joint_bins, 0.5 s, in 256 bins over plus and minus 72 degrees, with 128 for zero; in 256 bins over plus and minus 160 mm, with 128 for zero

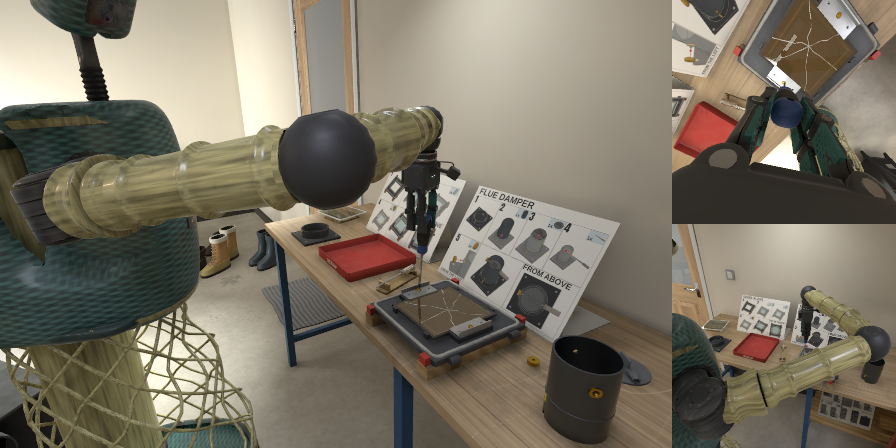R joints 101 30 84 96 -80 -88 110, 760 -26 254, -1 0 -100, -70 -71 0, 31. Torso joints 660. Base. Camera 522 -894 568, 3 94 -33, 100 -5 -6

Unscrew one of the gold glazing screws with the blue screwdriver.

125 128 130 129 125 127 81 50 128 128 128 128
